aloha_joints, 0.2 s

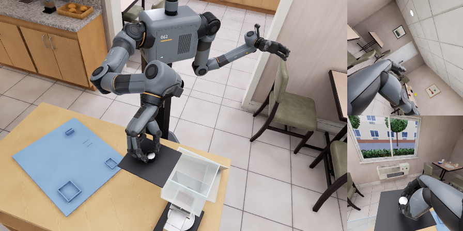R joints 62 54 -31 85 28 -100 112, 725 -375 546, 55 9 -83, 16 -99 0, 19, tips 17 31 123, 25 67 125, 6 65 124, -14 43 56. L joints -4 -5 76 123 -89 72 -147, 342 484 473, 82 -56 13, -57 -82 1, 96, tips 17 13 122, 29 -106 123, 6 -107 125, -18 -107 121. Torso joints 872. Base. Camera 1077 -512 1105, -60 34 -73, 43 90 7
[-0.078, -0.081, 1.325, 2.154, -1.560, 1.260, -2.574, 1.00, 0.017, 0.013, 0.122, 0.029, -0.106, 0.123, 0.006, -0.107, 0.125, -0.018, -0.107, 0.121, 1.090, 0.950, -0.544, 1.489, 0.490, -1.745, 1.949, 0.20, 0.017, 0.031, 0.123, 0.025, 0.067, 0.125, 0.006, 0.065, 0.124, -0.014, 0.043, 0.056, 0.872, 0.000, 0.000, 0.000]

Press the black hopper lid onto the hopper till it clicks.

[-0.078, -0.080, 1.325, 2.152, -1.558, 1.262, -2.575, 1.00, 0.017, 0.013, 0.122, 0.029, -0.106, 0.123, 0.006, -0.107, 0.125, -0.018, -0.107, 0.121, 1.217, 0.822, -0.628, 1.335, 0.440, -1.740, 1.979, 0.05, 0.022, 0.062, 0.110, 0.023, 0.048, 0.118, 0.006, 0.050, 0.117, -0.014, 0.043, 0.056, 0.872, 0.000, 0.000, 0.000]
